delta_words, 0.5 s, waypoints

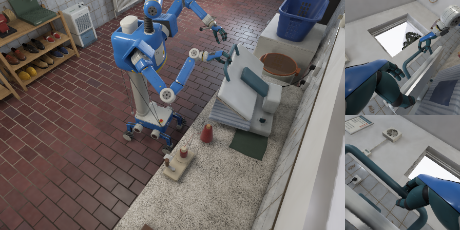R 349 877 1155, 78 57 -26, 54 -82 -18, 9, tips 15 42 124, 21 69 126, 4 62 126. L 360 918 1480, 34 70 -62, -35 71 61, 58, tips 15 -10 124, 21 -83 125, 4 -83 125. Base. Camera 1256, -1 77 63, 100 1 0

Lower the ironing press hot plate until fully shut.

R left 43 down 112 away 19 cw 1 tipleft 1 close 9t502521490i499480493m500491497 L right 0 open 1t500500500i501500500 B500500500
